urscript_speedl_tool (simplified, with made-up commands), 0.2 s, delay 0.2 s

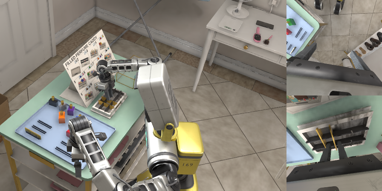R -35 1378 1417, 24 96 -12, 43 0 90, 22. L -116 1099 761, 0 100 0, 4 0 -100, 110. Base. Camera 2207, 8 69 72, 99 -12 0

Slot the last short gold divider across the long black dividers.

right: speedl(in_tool([0.082, -0.182, -0.072, 0.01, 0.18, 0.02]), a=5)
right: rq_move(204)
left: speedl(in_tool([0.000, 0.000, 0.000, 0.00, 0.00, 0.00]), a=5)
left: rq_move(0)
set_base([0.000, 0.000, 0.00])
